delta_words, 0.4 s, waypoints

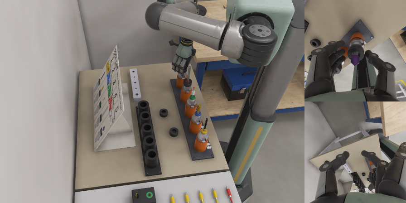R 75 817 1358, 0 100 -1, 99 0 -16, 30, tips 0 -24 145, 23 103 129, 0 23 147, -23 99 133. L 165 949 1091, -4 100 -6, 64 7 77, 50, tips 0 35 145, 23 -33 146, 0 -33 147, -23 -33 146. Base. Camera 1951, 1 74 67, 100 -1 0

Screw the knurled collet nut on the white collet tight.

R right 0 tipaway 0 open 1t500500500i500499500m500499499r500504496 L up 1 away 1 ccw 52 open 1t500500500i500500500m500500499r500500500 B500500500
